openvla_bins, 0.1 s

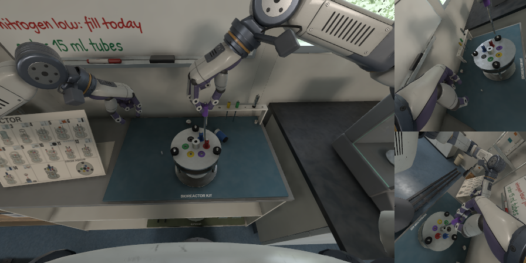R 21 -65 377, -1 64 77, -99 11 -11, 7, tips 15 36 124, 24 59 125, 6 56 125, -10 42 56, -22 42 51. L -216 -47 482, 0 64 77, -76 50 -41, 22, tips 15 -21 125, 15 -73 126, 6 -43 74, -10 -40 66, -21 -39 60. Base. Head 0 50. Camera 1435, 0 -64 -77

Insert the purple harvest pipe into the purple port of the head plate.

127 136 136 128 128 128 0 128 128 128 128 128 128 128 128 128 128 128 128 128 128 128 128 128 128 128 128 128 58 128 128 128 128 128 128 128 128 128 128 128 128 128 128 128 128 128 128 128 128
